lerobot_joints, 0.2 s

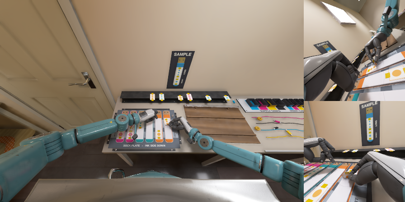R joints 20 46 -67 93 92 16 5, 419 -121 29, 23 77 -60, 96 -8 26, 0, tips 16 39 123, 17 50 124, 7 45 63. L joints 40 30 -78 88 -43 0 88, 446 -26 63, 30 -51 -81, -40 70 -59, 0, tips 21 -44 80, 18 -48 124, 6 -44 75. Torso joints 426. Base. Head 0 50. Camera 111 0 628, 64 0 -77, 0 -100 0
{"right_j1.pos": 20.0, "right_j2.pos": 46.4, "right_j3.pos": -67.1, "right_j4.pos": 93.3, "right_j5.pos": 91.8, "right_j6.pos": 16.5, "right_j7.pos": 5.3, "right_grip.pos": 0, "right_thumb_x.pos": 15.9, "right_thumb_y.pos": 38.5, "right_thumb_z.pos": 123.4, "right_index_x.pos": 17.4, "right_index_y.pos": 49.6, "right_index_z.pos": 124.1, "right_middle_x.pos": 6.5, "right_middle_y.pos": 44.9, "right_middle_z.pos": 62.9, "left_j1.pos": 40.4, "left_j2.pos": 30.2, "left_j3.pos": -78.2, "left_j4.pos": 87.7, "left_j5.pos": -43.1, "left_j6.pos": 0.1, "left_j7.pos": 87.9, "left_grip.pos": 0, "left_thumb_x.pos": 21.5, "left_thumb_y.pos": -44.3, "left_thumb_z.pos": 80.2, "left_index_x.pos": 17.6, "left_index_y.pos": -47.6, "left_index_z.pos": 124.5, "left_middle_x.pos": 5.9, "left_middle_y.pos": -43.5, "left_middle_z.pos": 74.8, "t1.pos": 425.6, "forward.pos": 0.0, "left.pos": 0.0, "turn_left.pos": 0.0, "pan.pos": 0.1, "tilt.pos": 50.0}

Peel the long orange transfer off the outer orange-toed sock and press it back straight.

{"right_j1.pos": 20.1, "right_j2.pos": 46.2, "right_j3.pos": -67.4, "right_j4.pos": 92.8, "right_j5.pos": 90.9, "right_j6.pos": 16.7, "right_j7.pos": 6.2, "right_grip.pos": 0, "right_thumb_x.pos": 17.2, "right_thumb_y.pos": 46.4, "right_thumb_z.pos": 121.2, "right_index_x.pos": 19.1, "right_index_y.pos": 42.1, "right_index_z.pos": 121.0, "right_middle_x.pos": 6.5, "right_middle_y.pos": 45.0, "right_middle_z.pos": 62.8, "left_j1.pos": 40.4, "left_j2.pos": 30.1, "left_j3.pos": -78.2, "left_j4.pos": 87.6, "left_j5.pos": -43.2, "left_j6.pos": 0.1, "left_j7.pos": 87.9, "left_grip.pos": 0, "left_thumb_x.pos": 21.4, "left_thumb_y.pos": -44.5, "left_thumb_z.pos": 80.2, "left_index_x.pos": 17.6, "left_index_y.pos": -48.0, "left_index_z.pos": 125.0, "left_middle_x.pos": 5.9, "left_middle_y.pos": -43.5, "left_middle_z.pos": 74.7, "t1.pos": 425.6, "forward.pos": 0.0, "left.pos": 0.0, "turn_left.pos": 0.0, "pan.pos": 0.0, "tilt.pos": 49.9}
